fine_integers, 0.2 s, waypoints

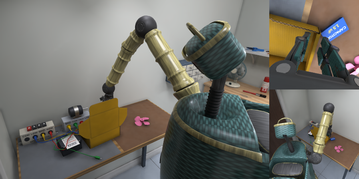R 655 -397 91, 1 0 -100, -57 -82 0, 30. Base. Camera 142 582 820, 29 -86 -42, -94 -33 3
65462,-39725,9125,-29968,9376,-113,2999,0,0,0

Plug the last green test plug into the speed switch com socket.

65660,-43448,12428,-28758,12398,-114,5999,15,0,-6
